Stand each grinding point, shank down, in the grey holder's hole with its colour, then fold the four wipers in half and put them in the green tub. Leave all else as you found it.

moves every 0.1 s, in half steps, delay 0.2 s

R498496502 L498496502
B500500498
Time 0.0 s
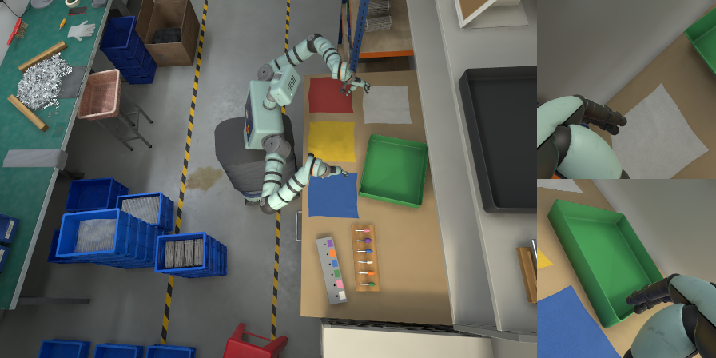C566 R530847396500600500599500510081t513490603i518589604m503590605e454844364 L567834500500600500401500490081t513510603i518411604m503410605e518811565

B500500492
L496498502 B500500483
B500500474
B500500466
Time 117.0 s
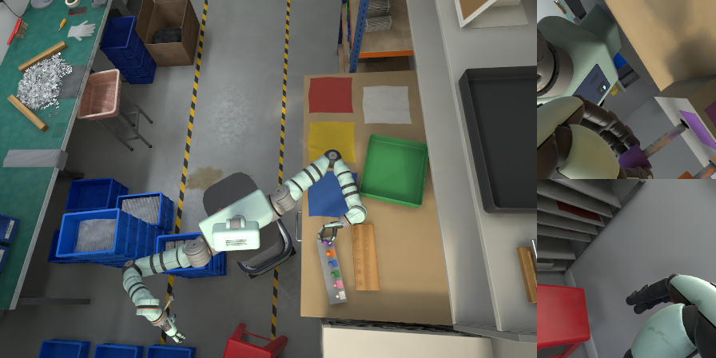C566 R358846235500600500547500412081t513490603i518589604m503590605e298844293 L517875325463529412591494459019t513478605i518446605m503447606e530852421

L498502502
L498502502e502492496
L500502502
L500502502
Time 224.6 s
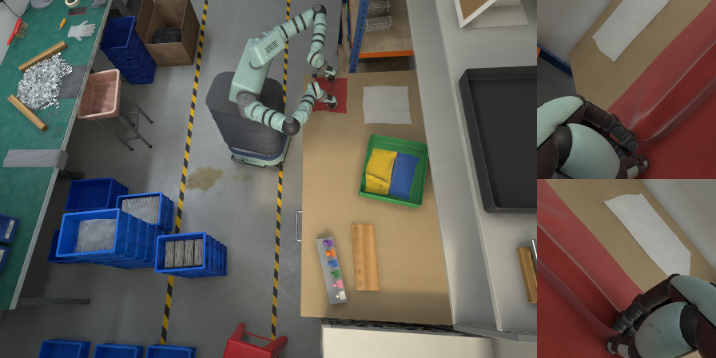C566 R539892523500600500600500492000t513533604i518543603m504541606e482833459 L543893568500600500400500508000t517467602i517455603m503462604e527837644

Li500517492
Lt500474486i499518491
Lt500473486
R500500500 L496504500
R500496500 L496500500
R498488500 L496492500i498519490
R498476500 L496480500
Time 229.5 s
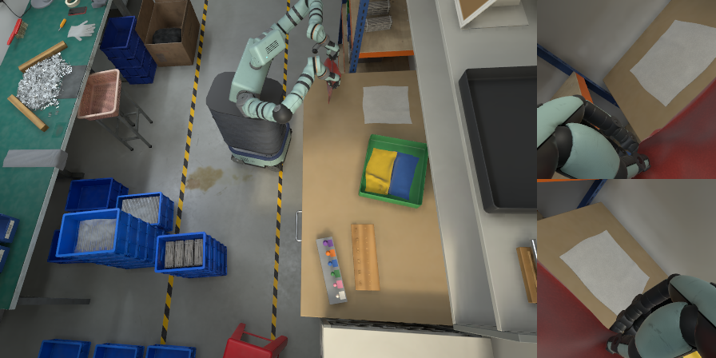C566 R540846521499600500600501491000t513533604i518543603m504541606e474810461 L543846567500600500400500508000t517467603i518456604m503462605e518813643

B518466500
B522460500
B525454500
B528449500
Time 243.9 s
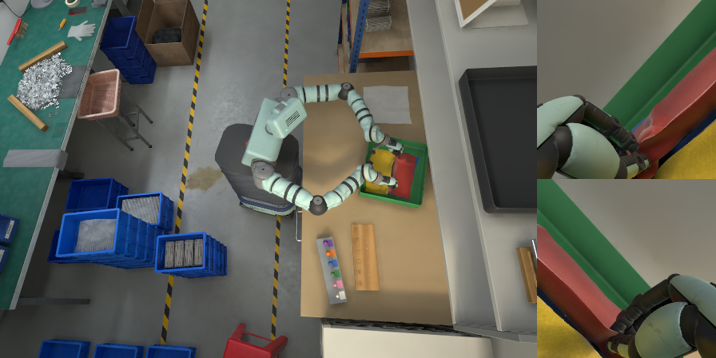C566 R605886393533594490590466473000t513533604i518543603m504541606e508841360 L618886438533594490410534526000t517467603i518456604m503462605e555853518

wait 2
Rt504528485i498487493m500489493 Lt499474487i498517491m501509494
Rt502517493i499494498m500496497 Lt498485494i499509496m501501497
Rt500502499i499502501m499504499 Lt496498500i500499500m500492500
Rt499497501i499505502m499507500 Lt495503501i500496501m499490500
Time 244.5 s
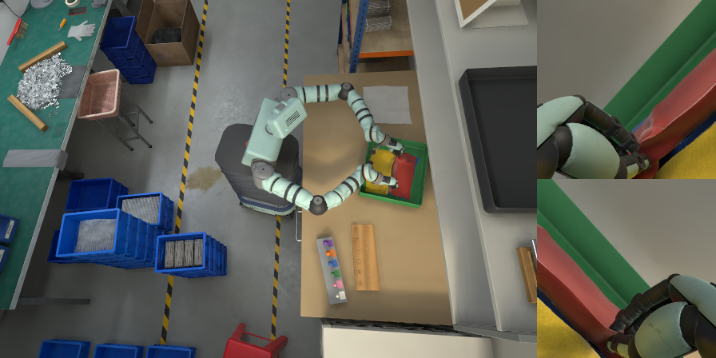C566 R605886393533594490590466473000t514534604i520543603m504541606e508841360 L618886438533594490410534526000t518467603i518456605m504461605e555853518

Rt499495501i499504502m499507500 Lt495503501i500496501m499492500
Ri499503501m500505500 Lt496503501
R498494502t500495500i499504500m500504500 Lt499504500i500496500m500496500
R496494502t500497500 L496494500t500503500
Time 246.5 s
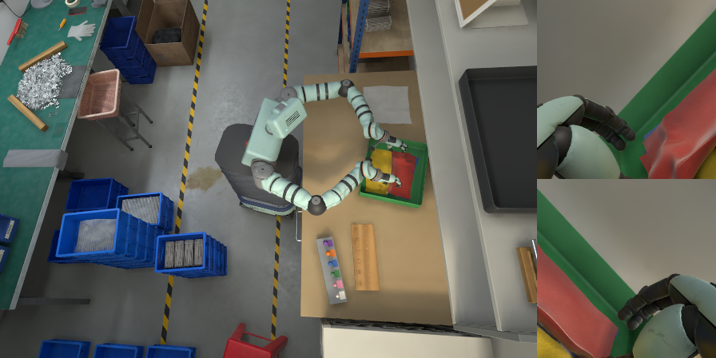C566 R602878394533594490590466473042t512513605i518567606m503567605e507837359 L616878439533594490410534526042t512488604i518434605m503433605e554849520

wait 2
L498500502502500502500
L498504502501500508500t500499500i500501500m501501500
L500510502503500512500
L500514502505500514500t501497500i500502500
L500516502505500516500t501491499i500505499m500503499
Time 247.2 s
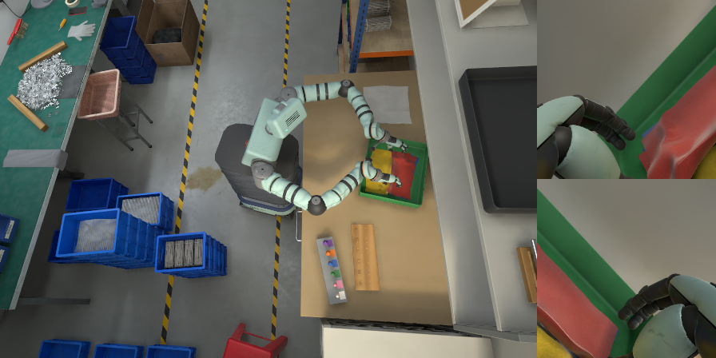C566 R602878394533594490590466473042t512513605i518567606m503567605e507837359 L616879439529595491408530527041t512487604i518434605m503433605e555849519

L500516504505500518500t500498500i500502500m500501500
L500518502505500516500t500492499i499506499m500504499
L500516502503500512500t500502500i500500501m500502500
L498514502503500510500i500499500
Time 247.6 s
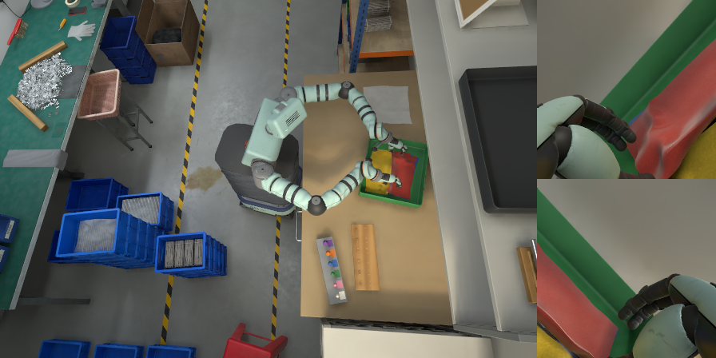C566 R602878394533594490590466473042t512513605i518567606m503567605e507837359 L616884439516599495405517528033t513482604i518437605m504435605e555849516

L498512500501500508500
L498506500502500504500i500499500
L498500502
hold
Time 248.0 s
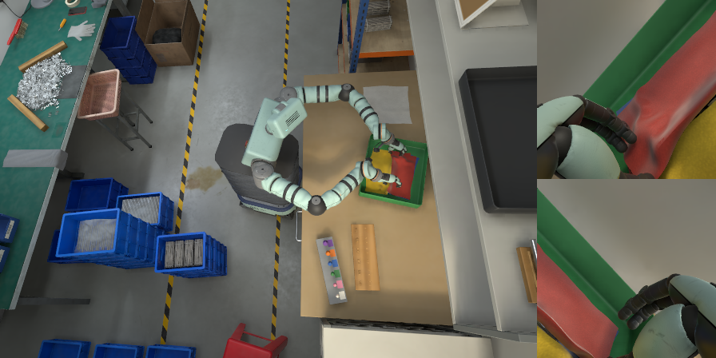C566 R602878394533594490590466473042t512513605i518567606m503567605e507837359 L616888439509600497404509528033t513483604i518437605m504437605e555850514

hold
hold
L494498502500500502500
L490498503500500504500
L490498503502500504500
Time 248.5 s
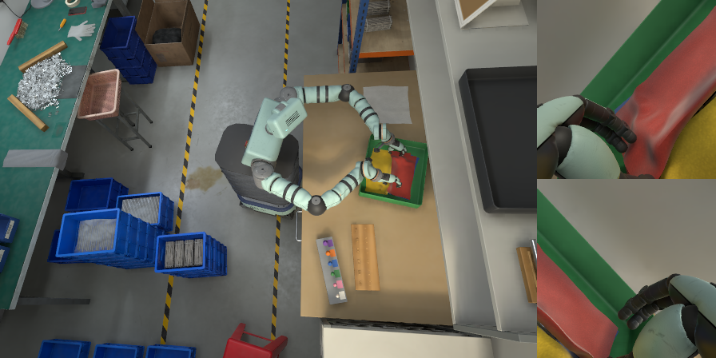C566 R602878394533594490590466473042t512513605i518567606m503567605e507837359 L616888439508600498404508528034t513484604i518437605m504437605e555850514

L494500502502500504500
L496500502
L496500502
hold
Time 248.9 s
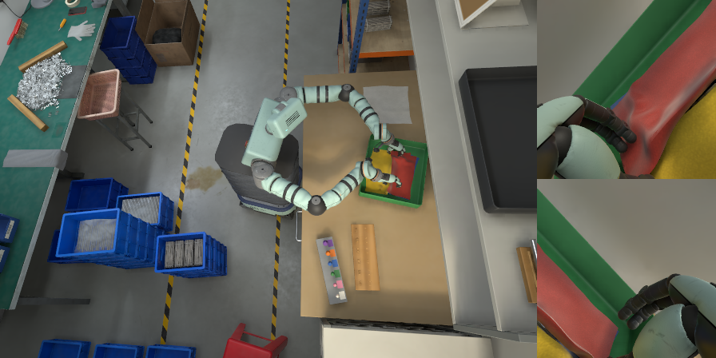C566 R602878394533594490590466473042t512513605i518567606m503567605e507837359 L614888440505600498404505528034t513484604i518437605m504437605e555850514

hold
L498496500t500498501i500503500m500502501
Lt500496501i500505500m500504501
Lt500496500i500505500m500505500
Lt500495500i500505500m500506500
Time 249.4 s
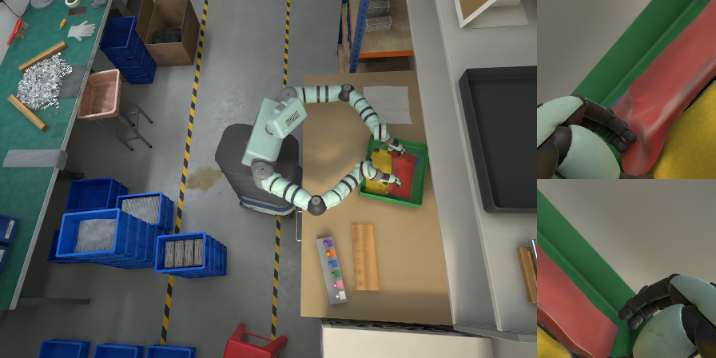C566 R602878394533594490590466473042t512513605i518567606m503567605e507837359 L614889440505600498404505528032t513483605i518439605m504438605e555850514

Lt500495500i500505500m500506500
Lt500495500i500505500m500505500
Lt500495500i500506500m500506500
Lt500495500i500506500m500506500
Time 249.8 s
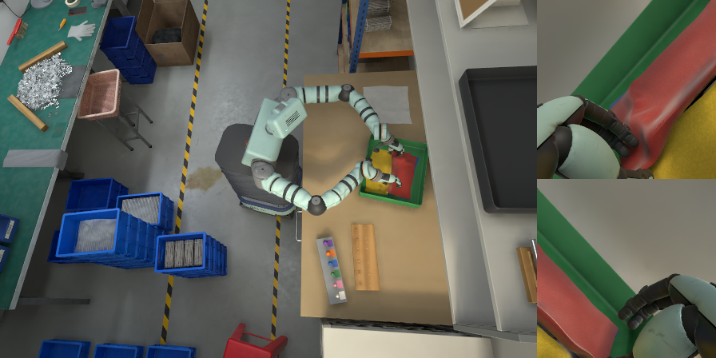C566 R602878394533594490590466473042t512513605i518567606m503567605e507837359 L614889440505600498404505528020t513477605i518445605m504445606e555850514

Lt500495500i500506500m500506500
Lt499495500i500506500m500506500
Lt499495500i500506500m500506500
Lt500494499i500506499m500506499
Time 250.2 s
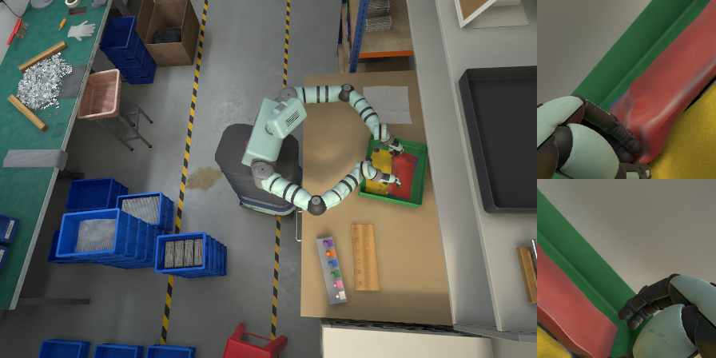C566 R602878394533594490590466473042t512513605i518567606m503567605e507837359 L614889440505600498404505528007t513472605i518452606m504452606e555850514

Lt500494499i500507498m500506499
Lt500494500i500506498m500506499
Lt501492498i499506498m500504498
Lt502478491i498514494m500509495
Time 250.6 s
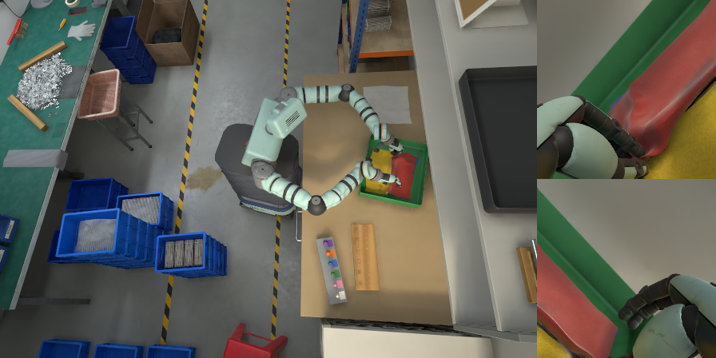C566 R602878394533594490590466473042t512513605i518567606m503567605e507837359 L614889440505600498404505528000t512469605i518457606m504457607e555850514

Lt504466482i497521489m501513492
Lt506463480i497523487m502514492
hold
Lt505464480i497523487
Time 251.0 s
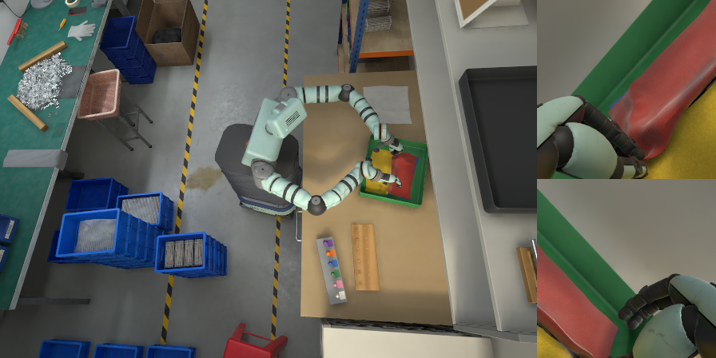C566 R602878394533594490590466473042t512513605i518567606m503567605e507837359 L614889440505600498404505528000t512469605i517458605m502458606e555850514

hold
L498498502
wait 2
L496496502
L496494502500500498500
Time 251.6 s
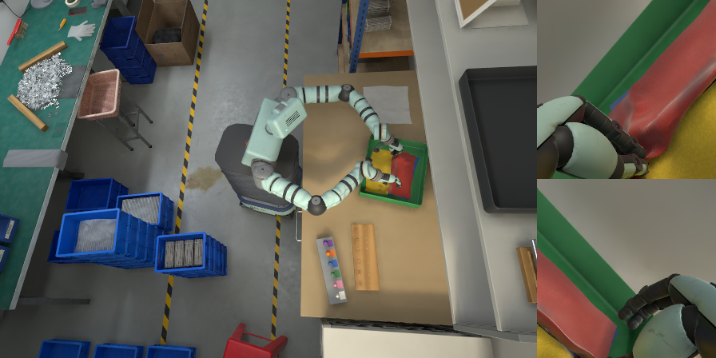C566 R602878394533594490590466473042t512513605i518567606m503567605e507837359 L614889440505600498404505528000t513468605i518458606m503460605e555850514

L494490504498500494500
L490488503497500490500
L488488503497500490500
L488488505497500490500
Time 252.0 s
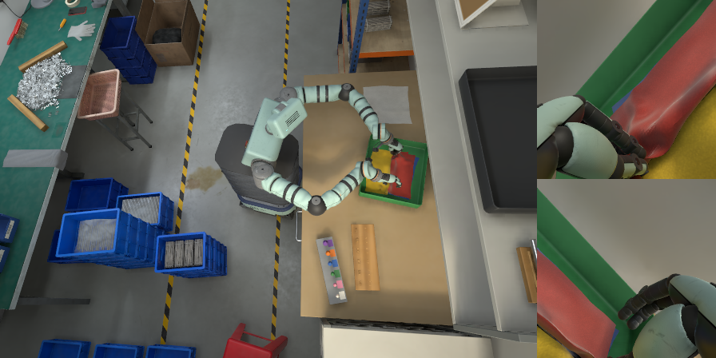C566 R602878394533594490590466473042t512513605i518567606m503567605e507837359 L614888440510599497405510528000t513468605i518458606m503460605e555850516

L485492507497500490500
L483496507497500490500
L483496509497500490500e499500516
L483498509499500490500
